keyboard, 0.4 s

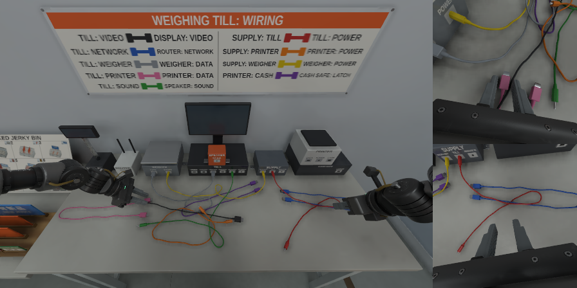R 427 534 280, -7 91 41, 99 0 17, 30. L -310 659 374, 59 80 11, 19 0 -98, 27. Base. Head 0 42. Camera 682, 0 67 74, 100 0 0

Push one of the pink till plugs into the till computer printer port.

L> a3 f3 w15
